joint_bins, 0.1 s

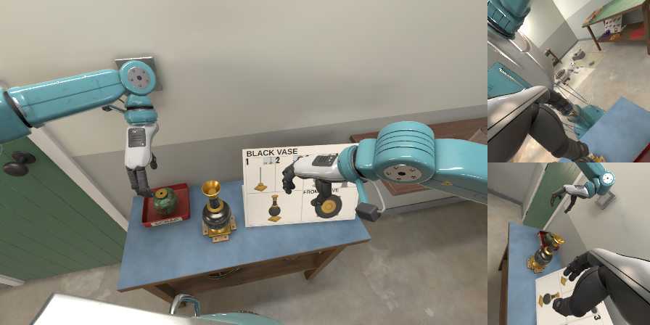R joints 75 48 -83 125 -115 56 -160, 385 -82 1084, 0 0 -100, 51 86 0, 46, tips 15 17 124, 24 77 125, 6 78 126. L joints 82 49 -87 89 114 -106 -122, 377 284 1082, 0 0 -100, 97 26 0, 68, tips 15 -5 124, 23 -88 126, 6 -88 126. Torso joints 440. Base. Camera 108 12 1493, 65 10 -76, 15 -99 0

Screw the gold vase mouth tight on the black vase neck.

done
